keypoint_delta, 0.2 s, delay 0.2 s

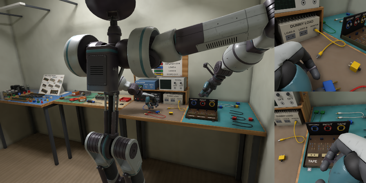R 412 339 1084, -59 80 8, 53 31 79, 10, tips 24 37 134, 26 79 135, 9 54 92. L 122 503 1366, 35 85 -41, -75 -1 -66, 10, tips 24 -37 133, 26 -79 135, 8 -55 92. Base. Camera 1383, -1 24 97, 100 6 0

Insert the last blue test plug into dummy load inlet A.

R500500500498499496502502503t501499500i500500500m500500500 L508508496492500493509500507t500509500i499492500m500500499
